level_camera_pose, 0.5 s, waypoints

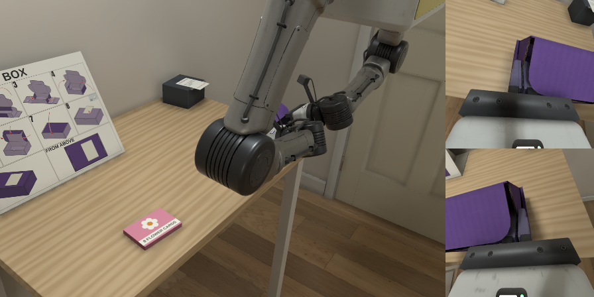R 186 506 1037, -75 42 52, 58 3 81, 1. L 82 505 879, -77 41 48, 51 -4 86, 1. Base. Camera 1408, 2 51 86, 100 -5 0
R547627509425542552558503581001 L521626470423541548551496586001 B500500500

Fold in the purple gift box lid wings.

R547629509422533553558504582004 L521629469420533550552496586019
